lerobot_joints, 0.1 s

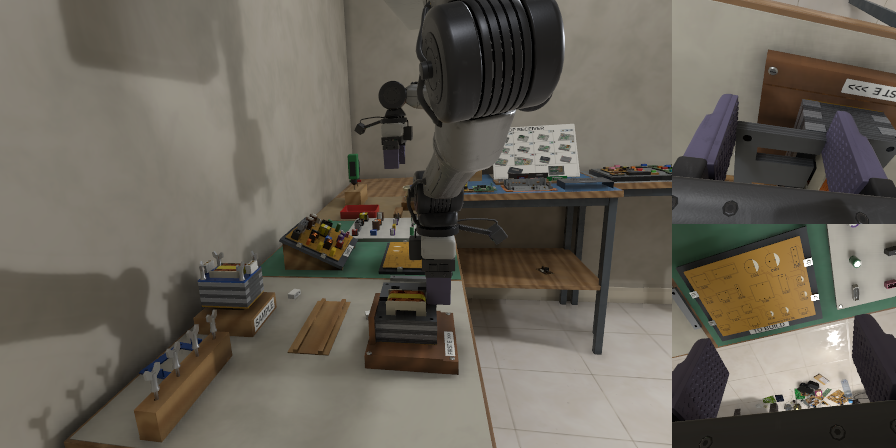R joints -42 9 1 139 7 -97 6, 143 -260 253, 0 0 -100, 1 -100 0, 94. L joints -23 38 -67 107 -8 -64 81, -4 173 78, 0 0 -100, -10 99 0, 64. Torso joints 656. Base. Camera -59 857 379, 32 -92 -25, -95 -31 -7
{"right_j1.pos": -41.7, "right_j2.pos": 8.5, "right_j3.pos": 0.8, "right_j4.pos": 139.1, "right_j5.pos": 7.0, "right_j6.pos": -96.8, "right_j7.pos": 5.7, "right_grip.pos": 100, "left_j1.pos": -22.6, "left_j2.pos": 38.4, "left_j3.pos": -67.0, "left_j4.pos": 106.8, "left_j5.pos": -8.2, "left_j6.pos": -63.9, "left_j7.pos": 81.4, "left_grip.pos": 68, "t1.pos": 656.3, "forward.pos": 0.0, "left.pos": 0.0, "turn_left.pos": 0.0}

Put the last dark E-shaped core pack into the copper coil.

{"right_j1.pos": -41.7, "right_j2.pos": 8.5, "right_j3.pos": 0.7, "right_j4.pos": 139.1, "right_j5.pos": 6.9, "right_j6.pos": -96.8, "right_j7.pos": 5.7, "right_grip.pos": 100, "left_j1.pos": -23.0, "left_j2.pos": 39.6, "left_j3.pos": -66.6, "left_j4.pos": 107.2, "left_j5.pos": -8.1, "left_j6.pos": -63.0, "left_j7.pos": 81.6, "left_grip.pos": 57, "t1.pos": 656.4, "forward.pos": 0.0, "left.pos": -0.1, "turn_left.pos": 0.0}
